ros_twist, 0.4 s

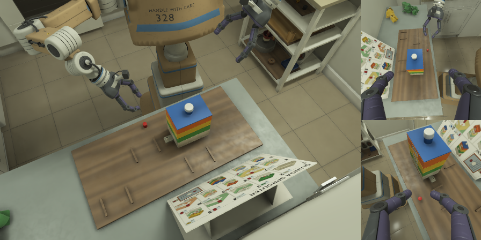R 415 -251 205, 19 57 -80, 95 -31 0, 37, tips 0 -27 146, 0 27 146. L 427 60 403, 11 -65 -75, -99 -16 0, 112, tips 0 65 146, 0 -64 147. Base. Camera 960 -238 988, -47 13 -87, 27 96 -1

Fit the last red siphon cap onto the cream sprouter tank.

right_twist: {linear: {x: -0.001, y: 0.002, z: -0.163}, angular: {x: 0.00, y: 0.00, z: 0.00}}
right_gripper: {position: 0.019}
right_thumb: {thumb_x: 0.000, thumb_y: 0.011, thumb_z: -0.003}
right_index: {index_x: 0.000, index_y: -0.014, index_z: -0.004}
left_twist: {linear: {x: 0.000, y: 0.000, z: 0.000}, angular: {x: 0.00, y: 0.00, z: 0.00}}
left_gripper: {position: 0.112}
left_thumb: {thumb_x: 0.000, thumb_y: 0.000, thumb_z: 0.000}
left_index: {index_x: 0.000, index_y: 0.000, index_z: 0.000}
cmd_vel: {linear: {x: 0.000, y: 0.000}, angular: {z: 0.000}}
